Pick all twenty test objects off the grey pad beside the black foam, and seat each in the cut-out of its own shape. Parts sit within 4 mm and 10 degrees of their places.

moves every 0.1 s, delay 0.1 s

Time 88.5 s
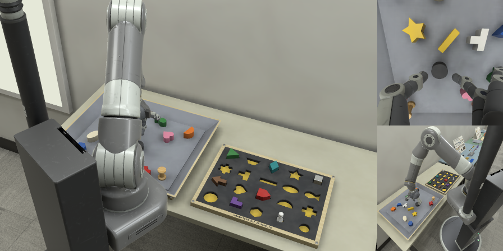C539 R456792584501600503539497592057t500459676i530622659m500539678r470625657e463640530

hold
R500503500
R500507499
R500512499
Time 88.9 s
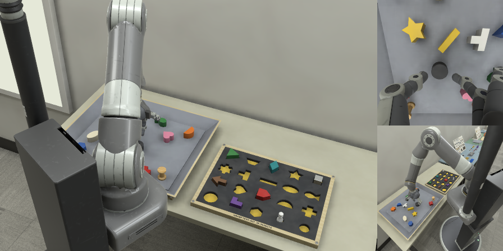C539 R456794584501600503539497592057t500459676i530622659m500539678r470625657e463641530

R500515500t500504500i500503498m500495500
R500514501t500505500
R500509500t500505500m500495500
R500504499t500505500m500495500
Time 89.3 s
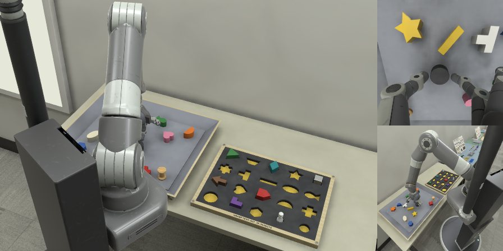C539 R456799584501600503539497592050t500462676i530624657m500535678r470625657e462644534

Rt500505500m500494500
Rt500505500
Rt500501499m500498499
R501498500t500504499i500497503m500494498r500497503
R501494500t500505499i500493506m500491498r500493506
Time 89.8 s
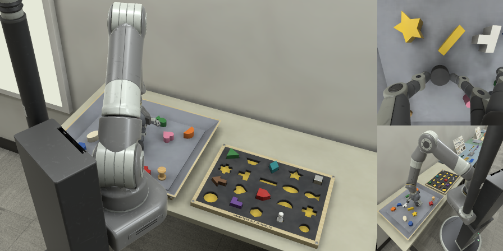C539 R456800584501600503539497592045t500465676i530625657m500533679r470625657e462644534

R501486499i500493506r500493506
R502479498i500492506m500492498r500492506
R507476494500499500500i500492506r500492506
R514478488500497500500i500492506r500492506
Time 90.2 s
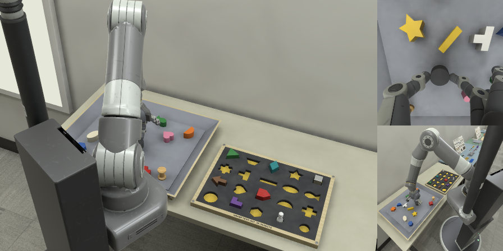C539 R457793583501600503539497592044t500465676i530616664m500532678r470616664e463638528

R524486480500495500500i500492505r500492505
R532493473500494500500i500492505r500492505
R539497468500492500500
R543499465499491500500i500493504r500493504
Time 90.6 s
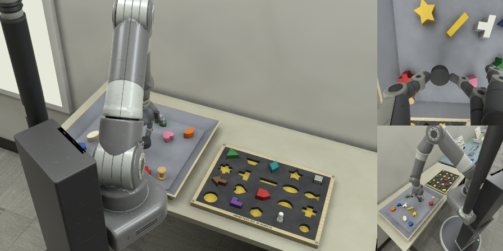C539 R469787573501600504531496595044t500465676i530607670m500532678r470607670e472632520

R544500463499491500500
R543500463499492500500
R544500463499492500500
R544500463500491500500
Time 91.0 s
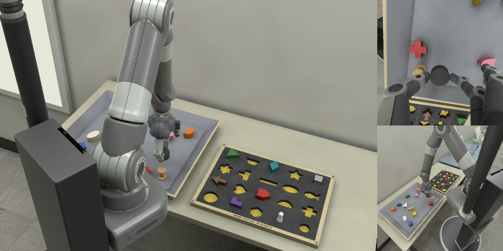C539 R488787556501600503517497598044t500465676i530601673m500532678r470601673e486628511

R544500463500491500500
R543500463499491500500
R543500464499491500500
R543500464499492500500
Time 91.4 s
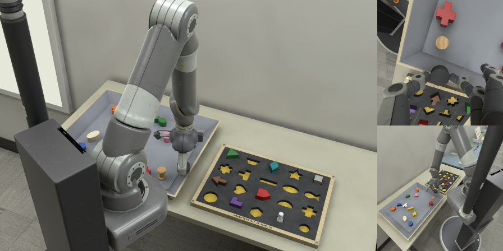C539 R507787539500600503503497600044t500465676i530601673m500532678r470601673e500626499

R540502466500493500500
R536504470500493499500
R528509477499494499500
R519514485499497500500
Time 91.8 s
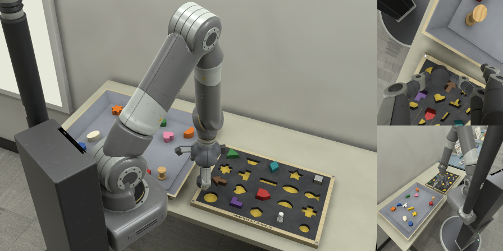C539 R523789524499600504491496600044t500465676i530601673m500532678r470601673e511628490

R510515492500499500500
R503513497500499499500
R500508499
R500504500
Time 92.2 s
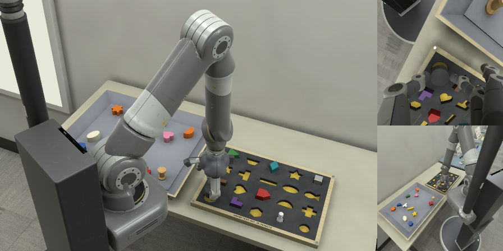C539 R527795521499600503488497599044t500465676i530601673m500532678r470601673e515632492

hold
R500500500
hold
hold
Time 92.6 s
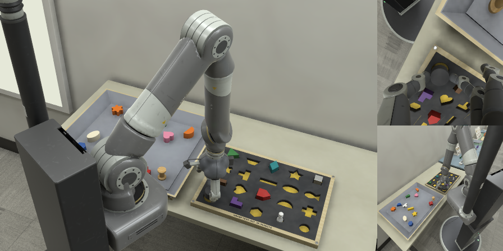C539 R527796521500600503488497599044t500465676i530601673m500532678r470601673e514632493

hold
R500501500
R499503501
R499505501
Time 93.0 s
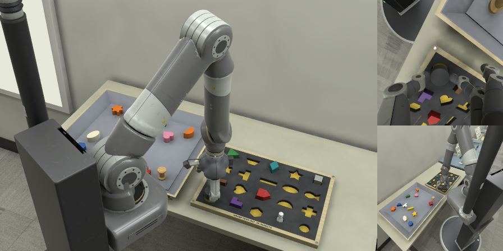C539 R527796521500600503488497599044t500465676i530601673m500532678r470601673e515632494

R500506501
R500507500
R500506499
R500503500
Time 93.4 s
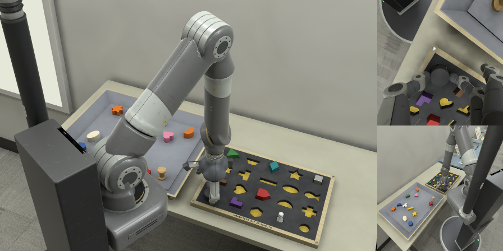C539 R527799521500600503488497599044t500465676i530601673m500532678r470601673e516635496

R500502500
hold
hold
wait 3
R500501500t500503499m500496499
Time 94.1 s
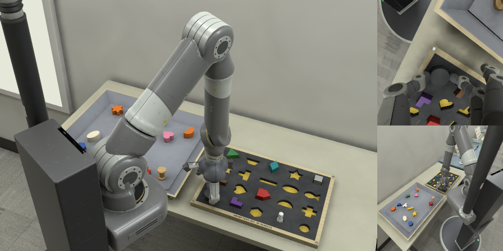C539 R527800521500600503488497599044t500465676i530601673m500532678r470601673e516635497

Rt500499500m500499500
Rt500498500m500501500
Rt500497500m500503500
R500499500t500495500m500504500
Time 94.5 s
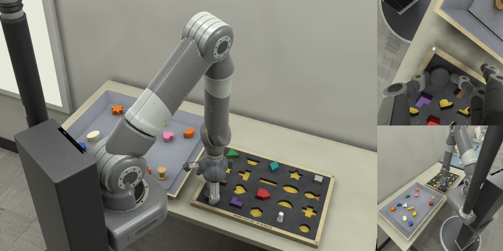C539 R527800521500600503488497599046t500464676i530601673m500534678r470601673e516635497

R499495500t500499500m500500499
R498487500t500492500i500508496m500507500r500508496
R496481502t500494500i500515490r500515490
R489480506i500516489r500516489
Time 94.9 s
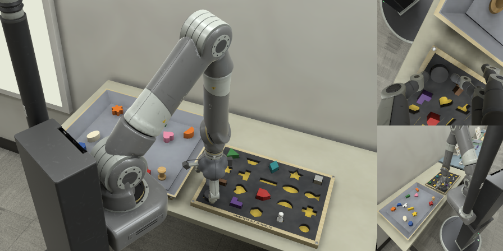C539 R526795522500600503488497599057t500458676i530608670m500539678r470608670e513631493

R480482511500501501500i500514490r500514490
R468489517500502501500i500510492r500510492
R458496522500502500500i500507495r500507495
R452499526500502500500
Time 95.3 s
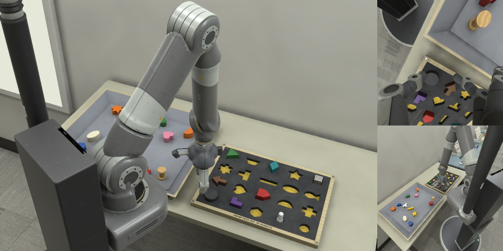C539 R513789529500600503490497599062t500456676i530621660m500542678r470621660e503627497

R450500527500503500500i500504496
R450500526500503500500i500502498r500504496
R450500527500502500500
R449500527500502501500
